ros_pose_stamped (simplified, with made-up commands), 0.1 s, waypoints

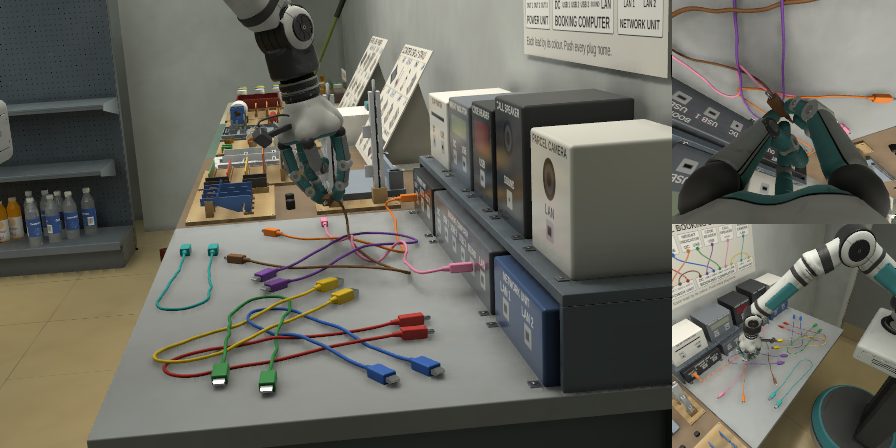R 578 392 100, 19 3 -98, 19 98 7, 30, tips 0 28 100, 12 -3 148, 12 16 147, -12 17 147, -12 -4 149. Base. Camera 522 -1011 379, 4 97 -23, 100 -6 -7
pose: {position: {x: 0.5776, y: 0.3918, z: 0.0995}, orientation: {x: 0.096, y: 0.991, z: 0.025, w: 0.092}}
gripper: {position: 0.0302}
thumb: {thumb_x: 0.0000, thumb_y: 0.0284, thumb_z: 0.0996}
index: {index_x: 0.0118, index_y: -0.0031, index_z: 0.1483}
middle: {middle_x: 0.0121, middle_y: 0.0164, middle_z: 0.1468}
ring: {ring_x: -0.0120, ring_y: 0.0167, ring_z: 0.1467}
little: {little_x: -0.0125, little_y: -0.0039, little_z: 0.1493}
base: {forward: 0.0000, left: 0.0000, turn_left: 0.000}

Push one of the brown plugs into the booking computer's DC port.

pose: {position: {x: 0.5887, y: 0.3914, z: 0.0999}, orientation: {x: 0.002, y: 0.994, z: 0.015, w: 0.106}}
gripper: {position: 0.0307}
thumb: {thumb_x: 0.0000, thumb_y: 0.0283, thumb_z: 0.0998}
index: {index_x: 0.0004, index_y: -0.0014, index_z: 0.1424}
middle: {middle_x: 0.0125, middle_y: 0.0177, middle_z: 0.1468}
ring: {ring_x: -0.0120, ring_y: 0.0170, ring_z: 0.1467}
little: {little_x: -0.0008, little_y: -0.0024, little_z: 0.1436}
base: {forward: 0.0000, left: -0.0002, turn_left: 0.000}
